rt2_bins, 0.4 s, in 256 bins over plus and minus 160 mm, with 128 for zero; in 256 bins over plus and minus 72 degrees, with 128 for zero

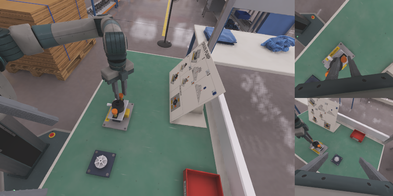R 527 -127 318, 54 25 -80, 42 -91 0, 128. L 556 230 106, 0 0 -100, 60 80 0, 32. Base. Camera 714 -188 590, -4 66 -75, 98 16 8

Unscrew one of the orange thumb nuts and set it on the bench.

0 128 128 128 128 128 128 0 128 128 128 128 128 128 219 128 128 128
